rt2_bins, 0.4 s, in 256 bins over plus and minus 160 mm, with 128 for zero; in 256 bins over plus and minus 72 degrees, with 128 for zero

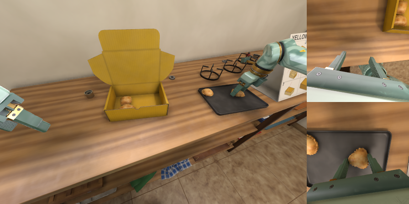R 585 -515 24, 13 4 -99, 27 -96 0, 56. L 409 261 160, 17 0 -99, -17 -99 -3, 70. Base. Camera 237 -12 366, 70 -11 -70, -15 -99 0

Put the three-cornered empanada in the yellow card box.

0 128 128 160 128 128 128 135 128 128 128 128 128 128 93 128 128 128
